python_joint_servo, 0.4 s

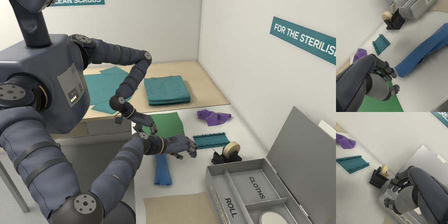R joints 67 43 -99 120 -1 -52 83, 513 -42 1001, 37 20 -91, 80 44 42, 22, tips 15 28 124, 21 65 126, 4 65 125, -13 66 122, -28 68 109. L joints 63 44 -121 138 0 -92 114, 337 145 917, 9 0 -100, -99 -5 -9, 15, tips 15 -32 124, 21 -62 125, 4 -62 125, -13 -62 122, -28 -65 109. Torso joints 812. Base. Camera 496 -663 1611, -6 83 -56, 100 6 -1
right.servo_j([1.164, 0.746, -1.727, 2.093, -0.023, -0.905, 1.449])
right.gripper.move(0.022)
right.move_thumb(0.015, 0.028, 0.124)
right.move_index(0.021, 0.065, 0.126)
right.move_middle(0.004, 0.065, 0.125)
right.move_ring(-0.013, 0.066, 0.122)
right.move_little(-0.028, 0.068, 0.109)
left.servo_j([1.107, 0.771, -2.106, 2.416, -0.002, -1.608, 1.985])
left.gripper.move(0.015)
left.move_thumb(0.015, -0.032, 0.124)
left.move_index(0.021, -0.062, 0.125)
left.move_middle(0.004, -0.062, 0.125)
left.move_ring(-0.013, -0.062, 0.122)
left.move_little(-0.028, -0.065, 0.109)
torso.move(0.812)
base.move(0.000, 0.000, 0.000)

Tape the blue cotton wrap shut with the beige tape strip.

right.servo_j([1.106, 0.636, -1.637, 1.860, -0.241, -0.717, 1.542])
right.gripper.move(0.023)
right.move_middle(0.004, 0.066, 0.125)
left.servo_j([1.107, 0.772, -2.106, 2.416, -0.003, -1.607, 1.985])
left.gripper.move(0.016)
left.move_index(0.021, -0.061, 0.125)
